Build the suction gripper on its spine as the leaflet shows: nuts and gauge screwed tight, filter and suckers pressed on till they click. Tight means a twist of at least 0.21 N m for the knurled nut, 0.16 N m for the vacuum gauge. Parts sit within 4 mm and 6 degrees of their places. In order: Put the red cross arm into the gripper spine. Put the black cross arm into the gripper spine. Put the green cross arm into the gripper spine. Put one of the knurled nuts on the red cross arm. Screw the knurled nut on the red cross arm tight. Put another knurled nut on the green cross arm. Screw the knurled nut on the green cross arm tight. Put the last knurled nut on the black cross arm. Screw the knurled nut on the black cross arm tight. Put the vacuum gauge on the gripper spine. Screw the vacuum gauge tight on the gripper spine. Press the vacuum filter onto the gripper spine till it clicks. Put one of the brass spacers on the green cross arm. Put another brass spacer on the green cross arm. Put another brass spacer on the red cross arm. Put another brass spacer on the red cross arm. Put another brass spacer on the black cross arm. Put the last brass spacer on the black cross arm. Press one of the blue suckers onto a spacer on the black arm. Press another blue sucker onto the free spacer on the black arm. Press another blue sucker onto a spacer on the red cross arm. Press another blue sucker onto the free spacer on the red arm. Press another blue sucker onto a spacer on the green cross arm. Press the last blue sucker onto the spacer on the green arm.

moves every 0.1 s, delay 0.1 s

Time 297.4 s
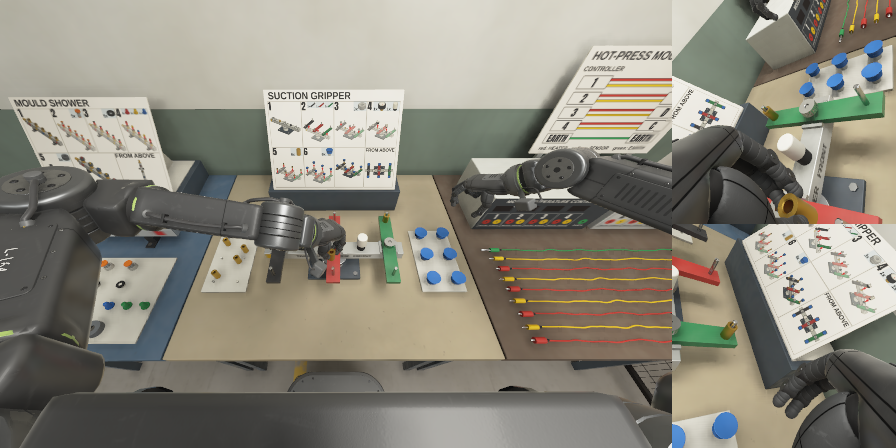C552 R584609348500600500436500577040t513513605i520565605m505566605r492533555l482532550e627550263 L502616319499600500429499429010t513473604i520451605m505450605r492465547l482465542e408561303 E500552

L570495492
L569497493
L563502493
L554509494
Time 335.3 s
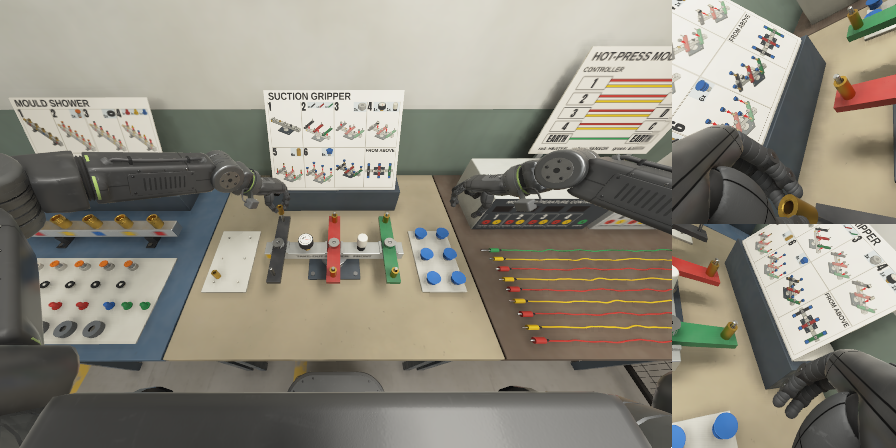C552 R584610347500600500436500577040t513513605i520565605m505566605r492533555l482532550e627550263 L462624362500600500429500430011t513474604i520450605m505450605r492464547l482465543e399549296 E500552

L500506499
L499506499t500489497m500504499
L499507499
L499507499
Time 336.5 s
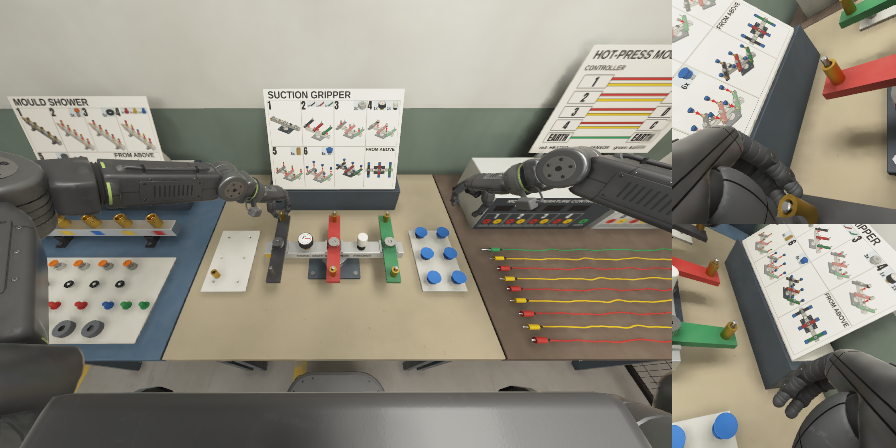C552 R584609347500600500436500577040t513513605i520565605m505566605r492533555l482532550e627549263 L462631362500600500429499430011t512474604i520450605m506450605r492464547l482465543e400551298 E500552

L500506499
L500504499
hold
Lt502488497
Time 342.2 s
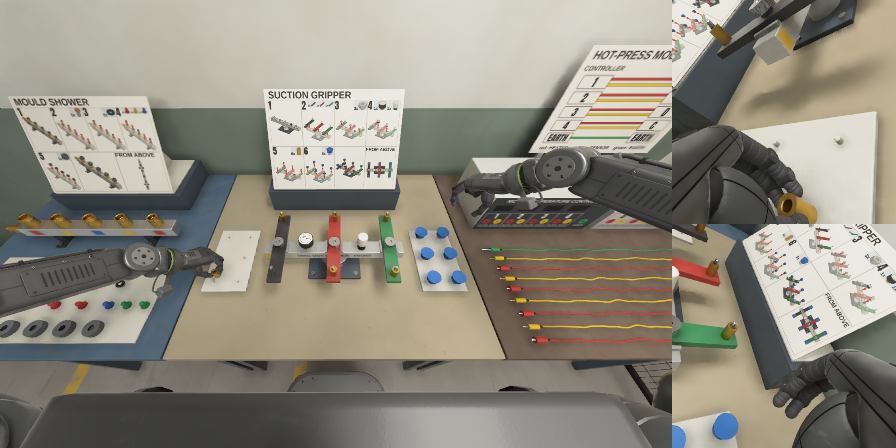C552 R584609348500600500436500577040t513513605i520565605m505566605r492533555l482532550e627549263 L412656327500600500429500430010t513473604i520450605m505450605r492466553l483467547e376563260 E500552

L502482499500501500500
L508472498500503500500r500500498l500500498
L518464496500507500500
L531459493500511500500
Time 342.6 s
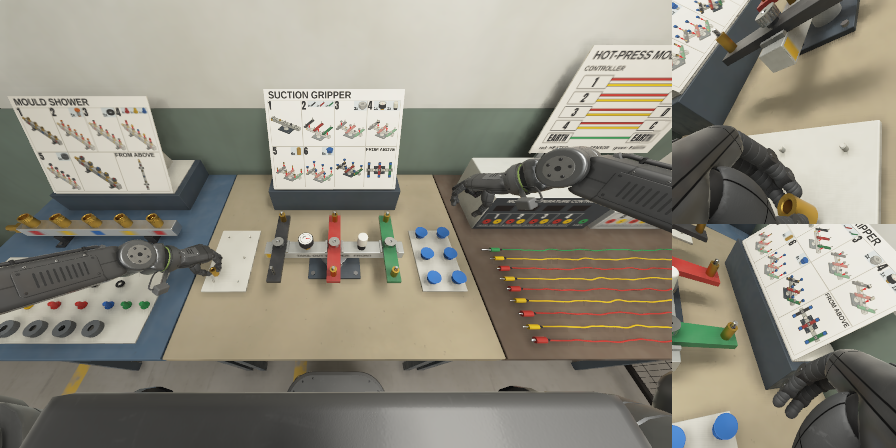C552 R584609348500600500436500577040t513513605i520565605m505566605r492533555l482532550e627549263 L413652326500600500428500431010t513473604i520450605m505450605r492466550l483467545e375561258 E500552

L542456491500513500500r500499498l500499499
L550456490500516500500
L555457489499517500500
L558459489499518500500
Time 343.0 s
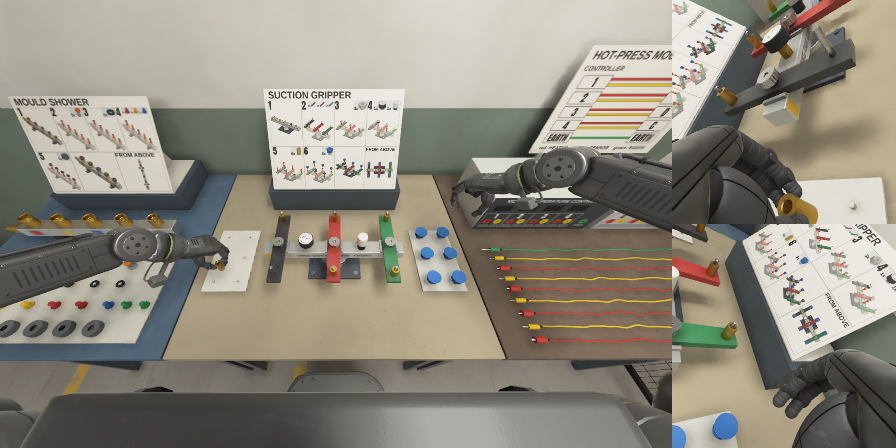C552 R584609348500600500436500577040t513513605i520565605m505566605r492533555l482532550e627549263 L425638324500600500419500441010t513473604i520450605m505450605r492466548l482466544e374558255 E500552

L559461488499518500500i499508498r499499499l500499499e506490524
L559463488500518500500e508489529
Re499498501 L558466488500516499500e511487533
L554474488500514499500
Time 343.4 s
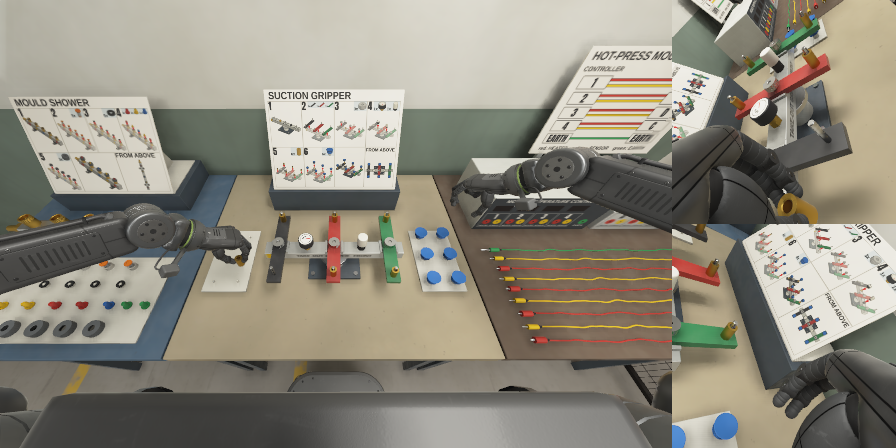C552 R584609348500600500436500577040t513513605i520565605m505566605r492533555l482532550e627550263 L444625321499600500409499459010t513473604i520450605m505450605r491465547l482465543e376556262 E500552

L547484490500511499500
L532498492499508499500
L518509495499505499500
L507510497
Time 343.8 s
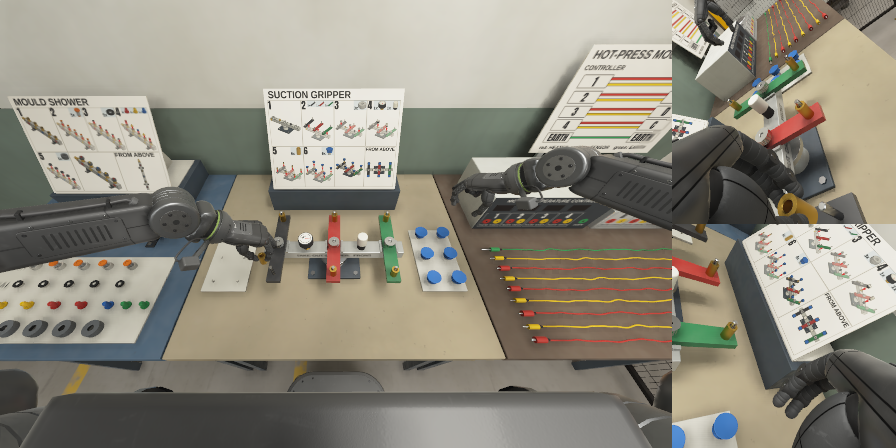C552 R584609348500600500436500577040t513513605i520565605m505566605r492533555l482532550e627549263 L460618318499600500404499472010t513473604i520450606m505450605r491465547l482465543e380552272 E500552

L502506498
hold
hold
hold
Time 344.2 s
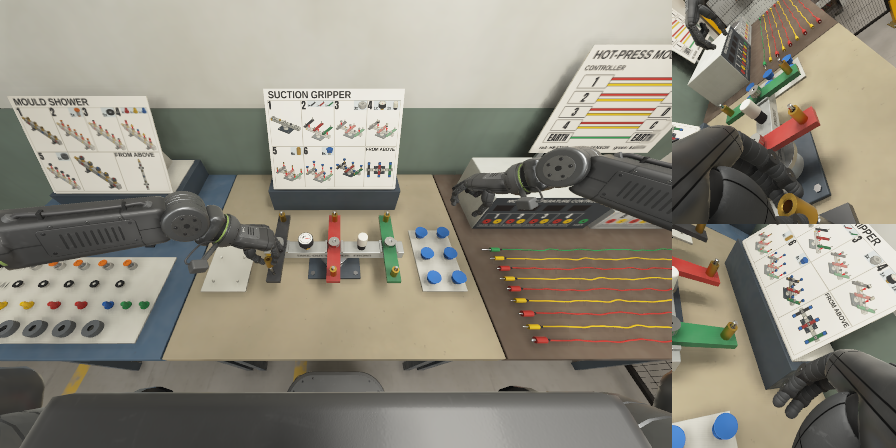C552 R584609348500600500436500577040t513513605i520565605m505566605r492533555l482532550e627549263 L462621317500600499403500474010t513473604i520450606m505450605r491465547l482465543e381553274 E500552

hold
hold
L499500499
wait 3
L499501499501500500500
L499503498501500499500
L498505497
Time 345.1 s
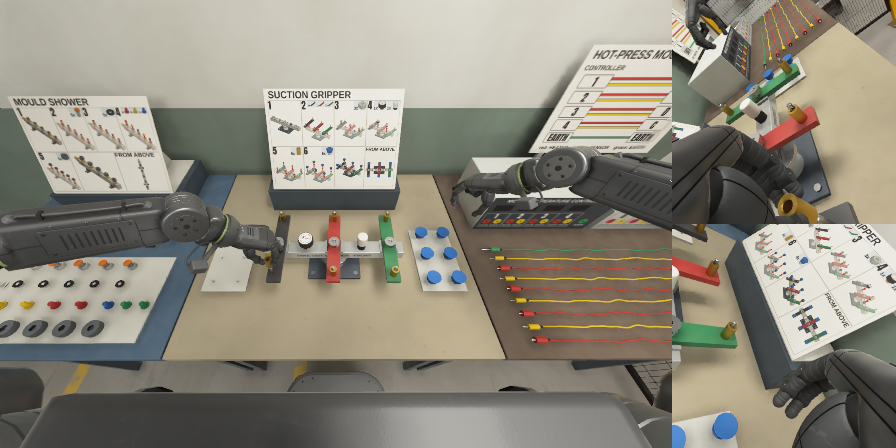C552 R584609348500600500436500577040t513513605i520565605m505566605r492533555l482532550e627549263 L462621317500600500403500474010t513473604i520450606m505450605r491465547l482465543e381553274 E500552

L499506497
L499506498
L500507499
L500507499
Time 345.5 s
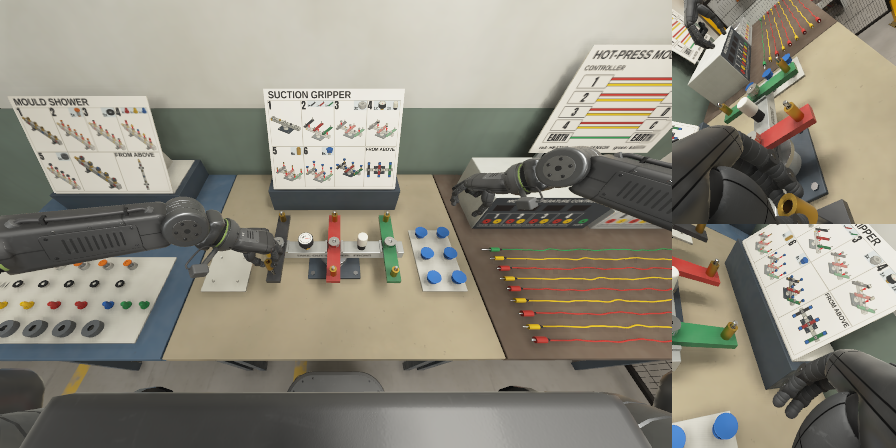C552 R584609348500600500436500577040t513513605i520565605m505566605r492533555l482532550e627549263 L462623317501600500403501474010t513473604i520450606m505450605r491465547l482465543e380554274 E500552

L500507499
L500506499
L500506499
L499507499
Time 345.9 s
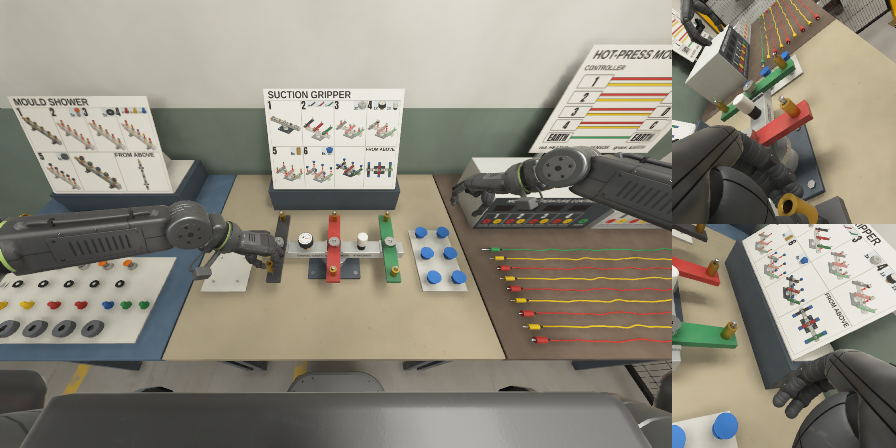C552 R584609348500600500436500577040t513513605i520565605m505566605r492533555l482532550e627549263 L462626317501600500403501474010t513473604i520450606m505450605r491465547l482465543e381555274 E500552

L499507499
L499507499
L500507499
L500507499
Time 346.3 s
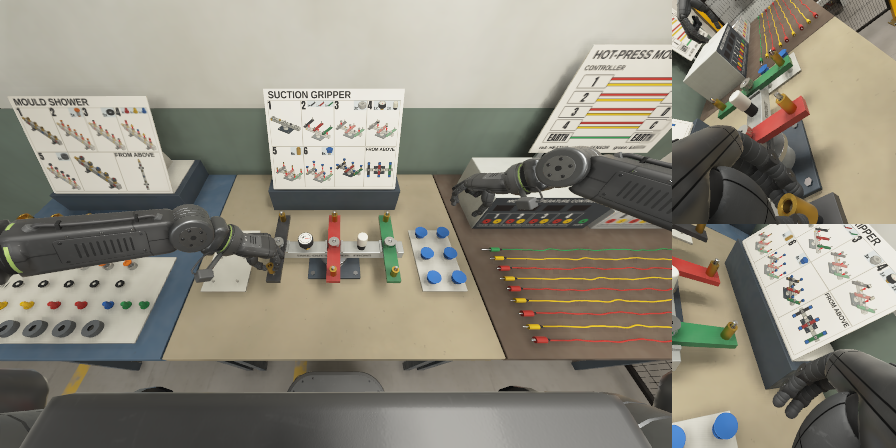C552 R584609348500600500436500577040t513513605i520565605m505566605r492533555l482532550e627549263 L461628317501600500403501474010t513473604i520450606m505450605r491465547l482465543e381556275 E500552

L500507499
L500507499
L499507499
L499507499
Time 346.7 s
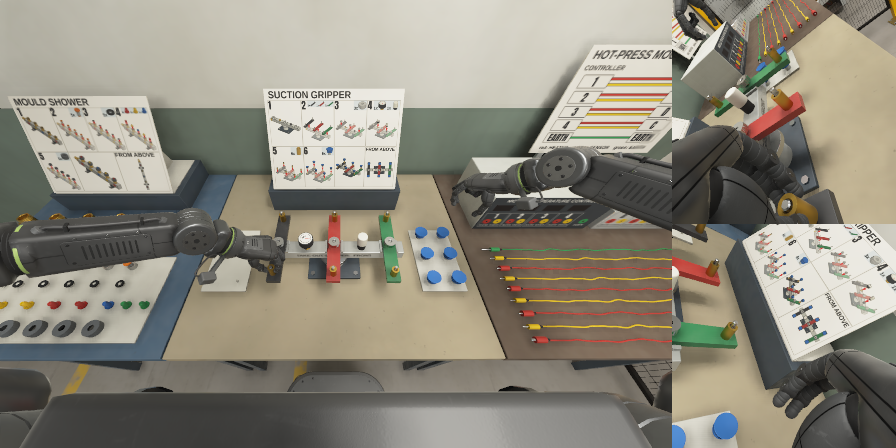C552 R584609348500600500436500577040t513513605i520565605m505566605r492533555l482532550e627549263 L462631317501600500403501474010t513473604i520450606m505450605r491465547l482465543e382557276 E500552

L499507499
L500506499
hold
L500499499
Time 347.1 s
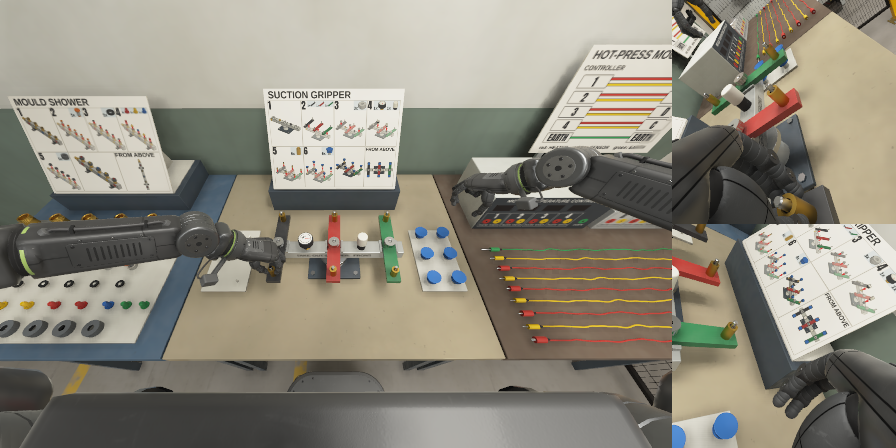C552 R584609348500600500436500577040t513513605i520565605m505566605r492533555l482532550e627549263 L461633317501600500403501474010t513473604i520451605m505450605r491465547l482465543e382558276 E500552

hold
hold
L499500499
hold
hold
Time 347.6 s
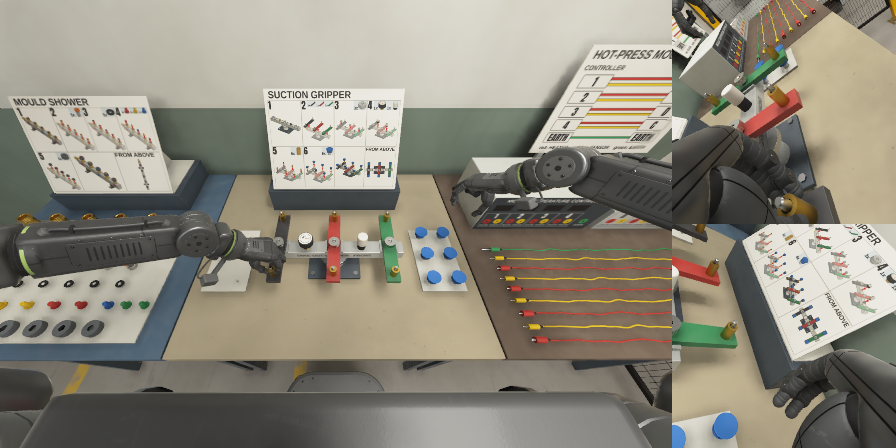C552 R584609348500600500436500577040t513513605i520565605m505566605r492533555l482532550e627549263 L461633317501600500403501474010t513473604i520451605m505450605r491465547l482465543e382558276 E500552

R497505502t500497500i500503501m500502500 Lt501489497i499506498m500506497r500499500
R494513505500499500500t500495500i500505501m500504500 L500499499t500496499i500502499m500502499r500499500
R491523510i500504500 Lt500501500i500499500m500499500r500501500
R488531514500498500500 Lt500501500i500498500m500499500r500501500
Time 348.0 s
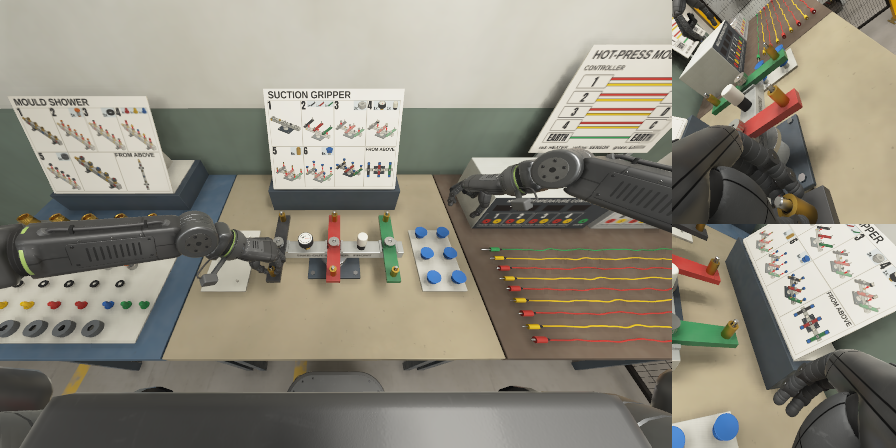C552 R583611349500600500435500576046t513510605i520569606m505569605r492533555l482532550e626549265 L461633317501600500403501474011t513474604i521450605m505450605r491464547l482465543e382558276 E500552

R485540518500497500500 Lt500502500i499498500m500498500
R482547521500496500500 L500498499t500499500i499500500m500501500
R482553521501496500500 L499493499t500502500i500498500m500497500
R482554520501496499500e476522538 L499485499t500508500i500490500m500491500r500500502l500500502
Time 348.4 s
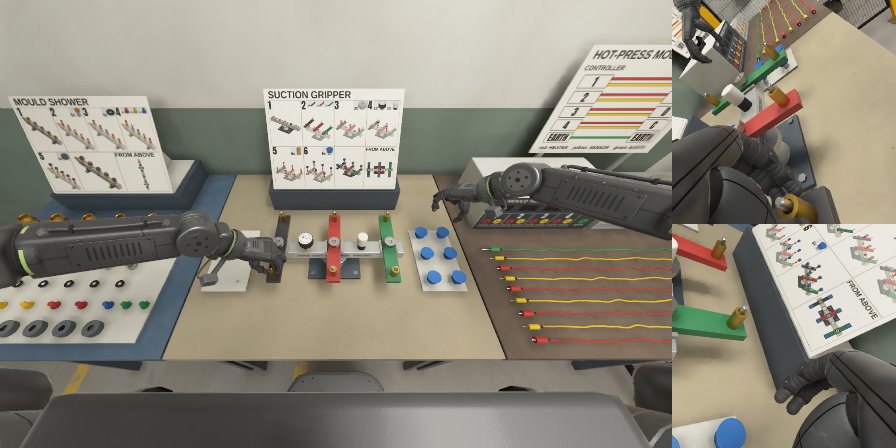C552 R578625355499600499433500574049t513508605i520570605m505570605r492533555l482532550e622551274 L462632317501600500403501474015t513476604i520448606m505448606r491465547l482465543e382558276 E500552

R486550516501497499500e478525531 L496475501500498500500t500513500i500486500m500486500r500501503l500501502
R489543512e481525524 L492468504500495500500t500510500l500502505
R494534506501499500500e486521516 L480466513500490500500t500505500r500501505l500501503
R497525502501499500500 L468469522500486500500t500501500
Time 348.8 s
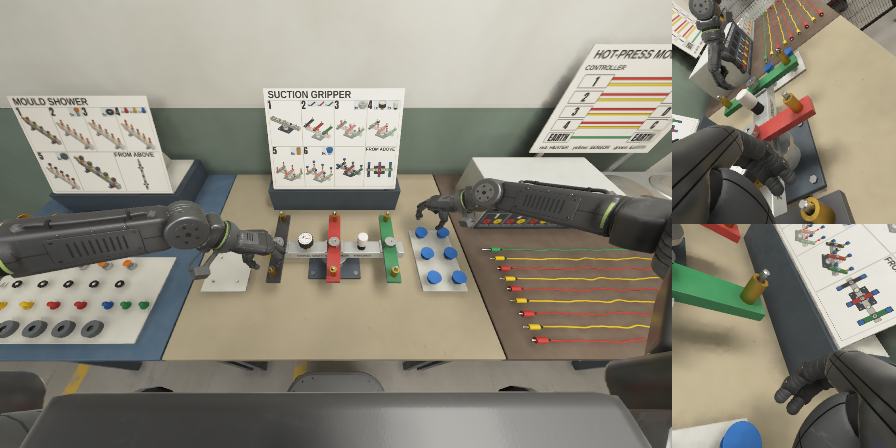C552 R574641361500600499430501572049t513508605i520570605m505570605r492533555l482532550e615559285 L460624318501600500404501471039t513487604i520435606m505435606r492466550l482467546e380555273 E500552

R498514500 L458474530500482500500l501500501
L452479534500480500500r500500502l500500501
L449483536500479500500l500500501
L448485537500478501500l500500501
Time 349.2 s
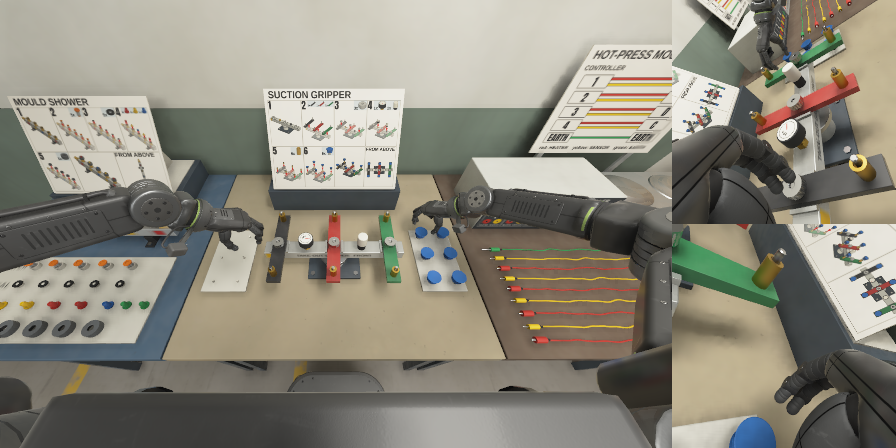C552 R573646361500600500430500571049t513508605i520570605m505570605r492533555l482532550e613563287 L446616328501600500412501452040t513487604i520434606m505434606r492467554l482467548e377554266 E500552

L449487536500479501500r500500501l501500501
L452487534500480501500
L457489530500483501500l500500501
L463491526501486501500l500500501
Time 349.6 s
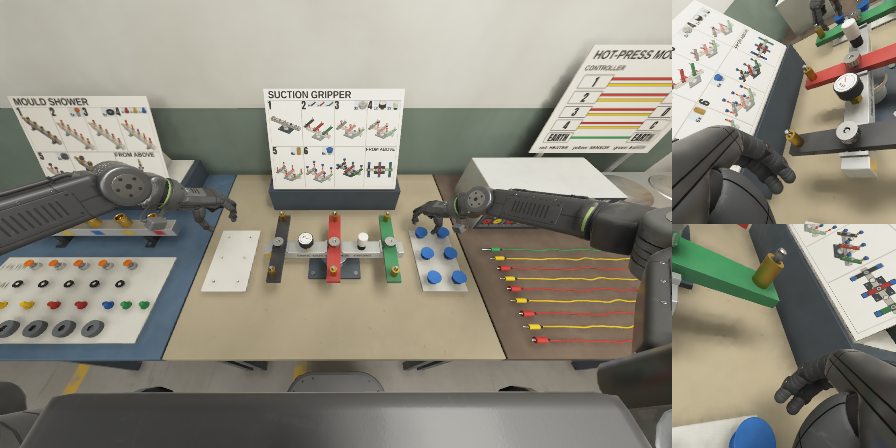C552 R573646361500600500430500571049t513508605i520570605m505570605r492533555l482532550e613563287 L430612340501600499426500433040t513487605i520434606m505434606r492467555l482467549e376553262 E500552

L472493520501489501500
L480495514501492501500e502496504
L488496508e502494504
Le501496503
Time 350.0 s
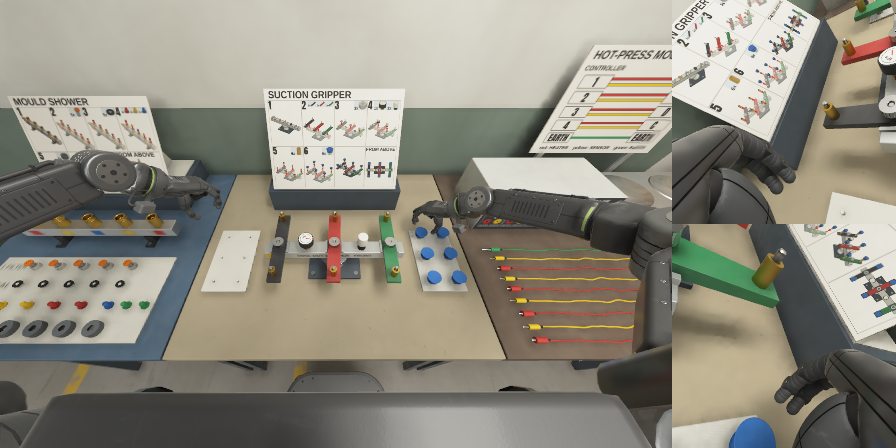C552 R573646361500600500430500571049t513508605i520570605m505570605r492533555l482532550e613563287 L420610347500600500435500424040t513487605i520434606m505434606r492467556l482467550e376553263 E500552

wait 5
L501500498
hold
hold
L501499499
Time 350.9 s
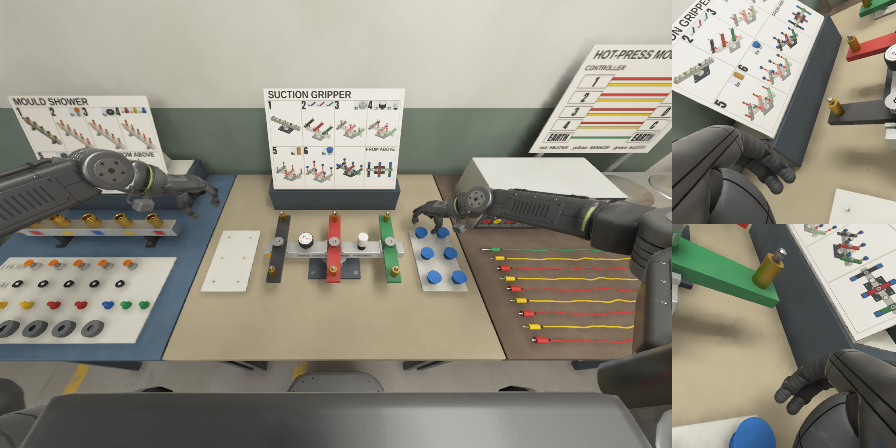C552 R573646361500600500430500571049t513508605i520570605m505570605r492533555l482532550e613563287 L420609348500600500435500424040t513487605i520434606m505434606r492467556l482467550e376552263 E500552

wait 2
R501505499
R501511499
R501517499
R500521498t500504500i500497500m500497500
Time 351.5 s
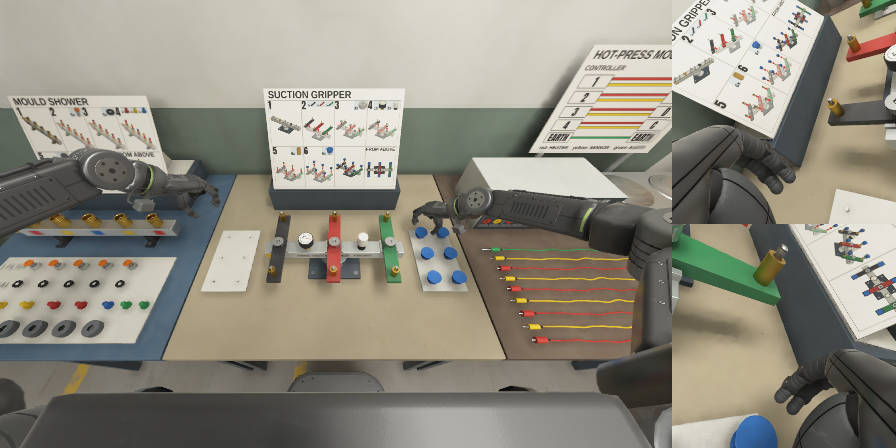C552 R574648361500600500430500571049t513508605i520570605m505570605r492533555l482532550e613564287 L420609348500600500435500424040t513487605i520434606m505434606r492467556l482467550e376552263 E500552

R501519499t500506500i500495500m500495500
R501516498i500495500m500495500
R501509499t500505500i500495500m500495500
Rt500504500i500495500m500495500
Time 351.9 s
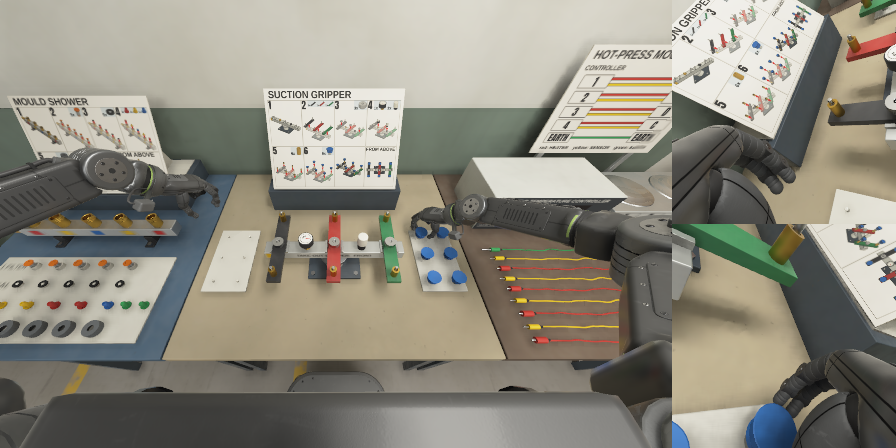C552 R574654361500600500430500571040t513513605i520566605m505566606r492533555l482532550e611569288 L420609348500600500435500424040t513487605i520434606m505434606r492467556l482467550e376552263 E500552

Rt500504500i500495500m500495500
Rt500504500i500495500m500495500
Rt500504500i500495500m500495500
Rt500505500i500495500m500494500
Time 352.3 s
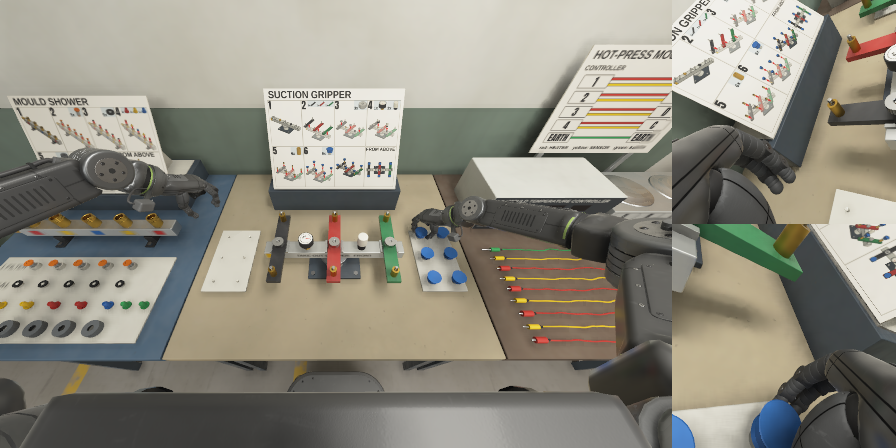C552 R574655361500600500430500571030t513518605i520560605m505560606r492533555l482532550e611570288 L420609348500600500435500424040t513487605i520434606m505434606r492467556l482467550e376552263 E500552

Rt500501500i499500500m500499500
Rt500506498i499498499m500497498
Rt501512497i499495498m500495497r500500498l500501498
R500500499t501515496i499492498m500493497l501500498
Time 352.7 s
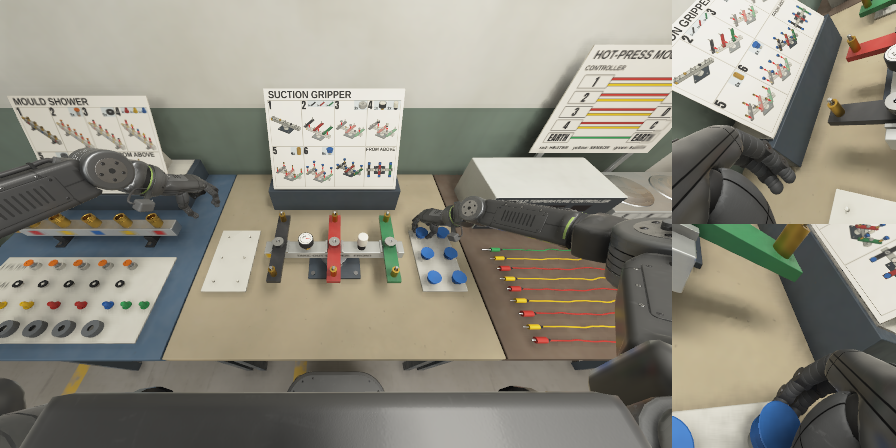C552 R574655361500600500430500571027t513519605i520559605m505558606r492533555l482532550e611570288 L420609348500600500435500424040t513487605i520434606m505434606r492467556l482467550e376552263 E500552

Rr500500497l501500498
Rm500492498l501500498
R500495499r500500498
R500488499r500500498l500500498
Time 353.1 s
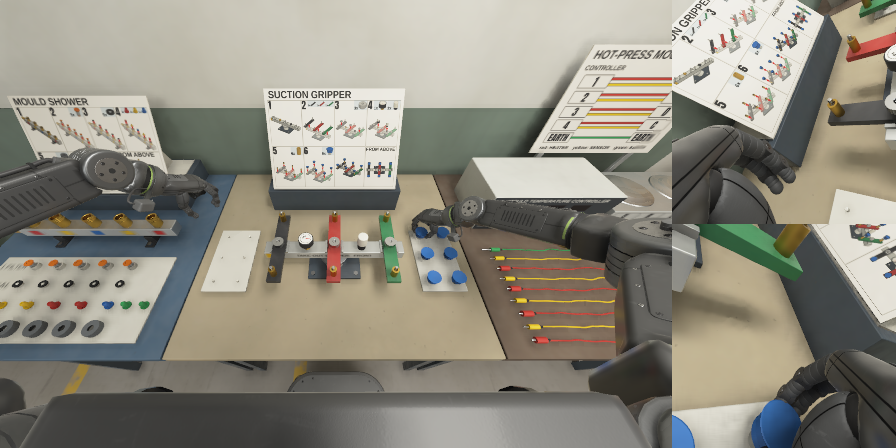C552 R574656361500600500430500571024t513521604i520558605m505557605r492533553l483533547e611570288 L420609348500600500435500424040t513487605i520434606m505434606r492467556l482467550e376552263 E500552

R500477499
R500466498r500500498l500500498
R500455498e510471493
R499445498m500493497r500500498l500501499e510467493
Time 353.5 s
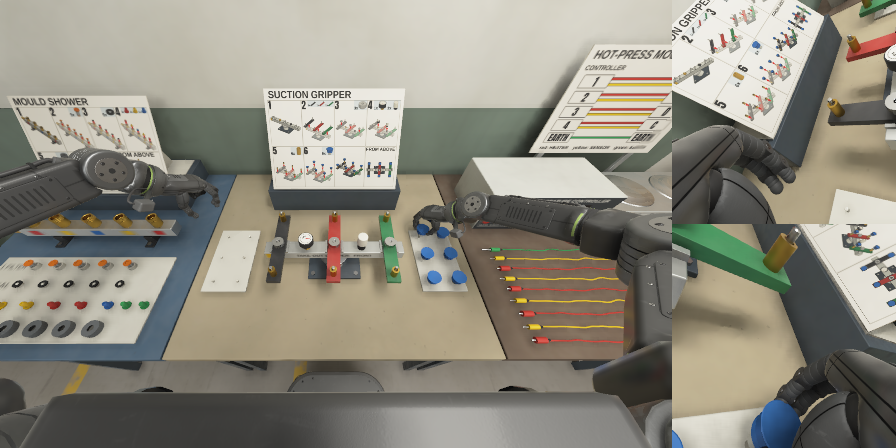C552 R574650361500600500430500571024t513521604i520558605m505557605r492533550l482533545e613566287 L420609348500600500435500424040t513487605i520434606m505434606r492467556l482467550e376552263 E500552

R493439499e509464493
R484438499e504467496
R470444498r499501499l500501499e498469502
R457454498500499500500e490470510
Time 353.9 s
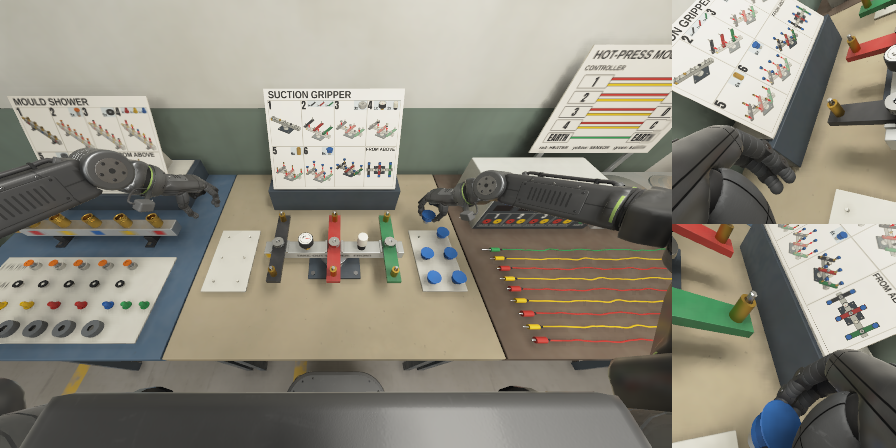C552 R572631361500600500430500571024t513521604i520558605m505557605r492533549l482534544e616554285 L420609348500600500435500424040t513487605i520434606m505434606r492467556l482467550e376552263 E500552

R445466498e484478517
R439477499e478485523
R435486499r500501499e472489528
R433491499e467488530
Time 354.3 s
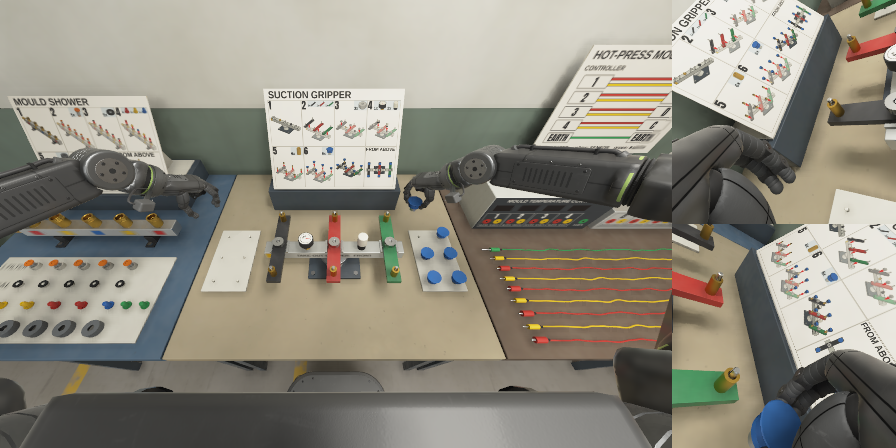C552 R556618361500600500429500571024t513521604i520558605m505557605r491534548l482535543e612546289 L420609348500600500435500424040t513487605i520434606m505434606r492467556l482467550e376552263 E500552

R432494498500500501500e461485531
R432495497
R432495497
R433495498
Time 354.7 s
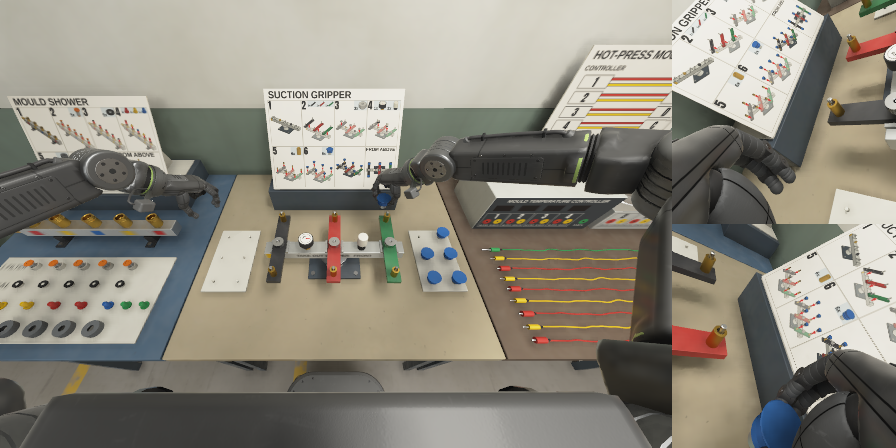C552 R533616361500600500429500571024t513521604i520558605m505557605r491535547l482535543e600541299 L420609348500600500435500424040t513487605i520434606m505434606r492467556l482467550e376552263 E500552

R433495498
R434496498e449497523
R433495498e446496520
R433495498
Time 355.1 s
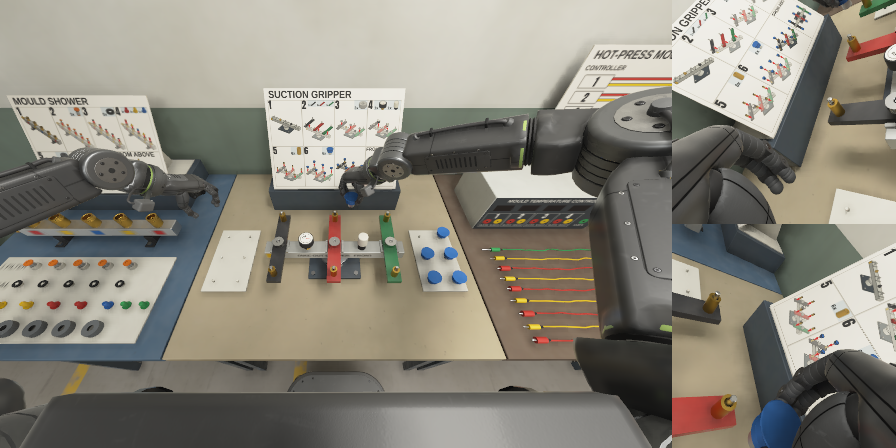C552 R511614361500600500429500571024t513521604i520558605m505557605r491535547l482535543e585539307 L420609348500600500435500424040t513487605i520434606m505434606r492467556l482467550e376552263 E500552

R433495498
R434496498e447515513
R435498498t500512497i500493498r500501499e447519510
R436500499
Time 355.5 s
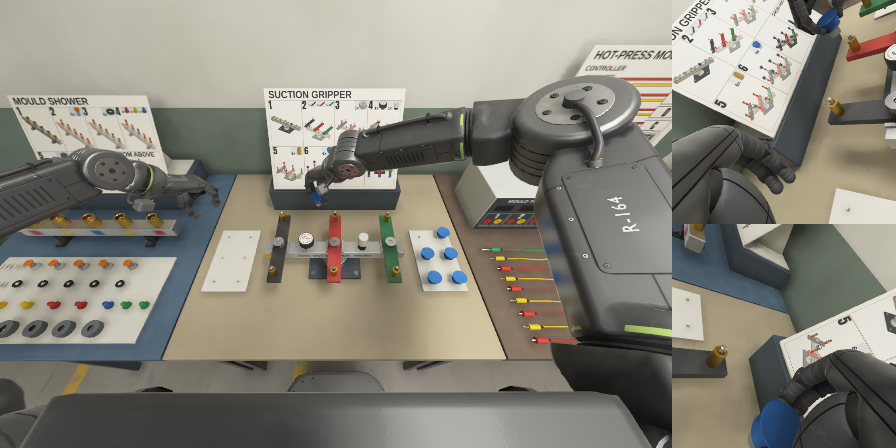C552 R488613361500600500429500571024t513521604i520558605m505557605r491535547l482535543e567540313 L420609348500600500435500424040t513487605i520434606m505434606r492467556l482467550e377552263 E500552

R442505499
R450510498e453525501
R465515498e467529500
R480518499e482531500
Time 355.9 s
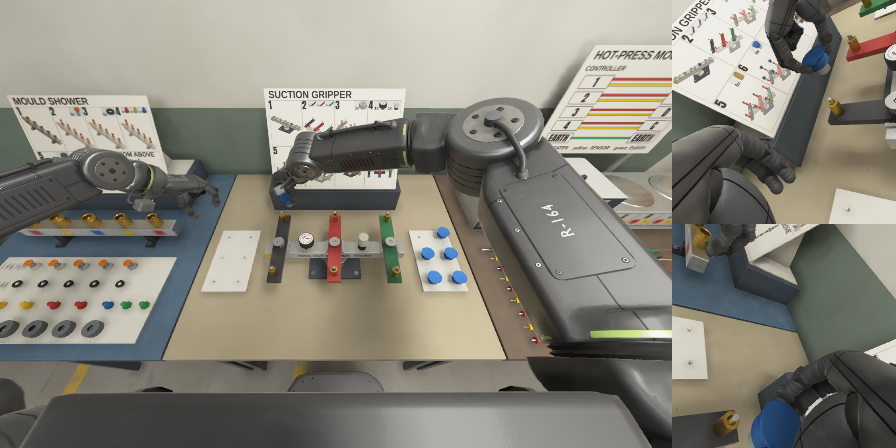C552 R468615361500600499429501571024t512521604i521558605m505557605r492536547l482535543e550547314 L420609347500600500435500424040t513487605i520434606m505434606r492467556l482467550e377552263 E500552

R493516500e492527500 Le501501503
Re497518500
hold
hold
